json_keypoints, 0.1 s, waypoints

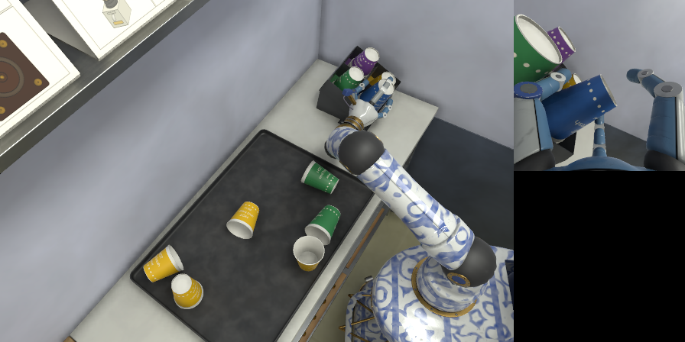R 235 -565 169, -48 -87 11, -86 49 13, 93, tips 0 -54 147, 46 26 147, -49 28 147. Base. Camera 399 397 1111, 15 -54 -83, -98 -16 -7
{"arm": {"points": [292.6, -460.7, 155.7, 283.6, -592.8, 162.0, 186.5, -537.4, 176.4], "thumb": [0.0, -54.2, 146.9], "index": [45.9, 26.2, 146.6], "middle": [-48.6, 27.9, 146.8]}, "base": [0.0, 0.0, 0.000]}

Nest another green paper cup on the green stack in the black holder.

{"arm": {"points": [276.4, -450.0, 196.7, 268.3, -582.6, 202.8, 169.3, -526.2, 217.5], "thumb": [0.0, -55.2, 146.9], "index": [47.4, 26.9, 146.5], "middle": [-47.7, 27.2, 146.8]}}
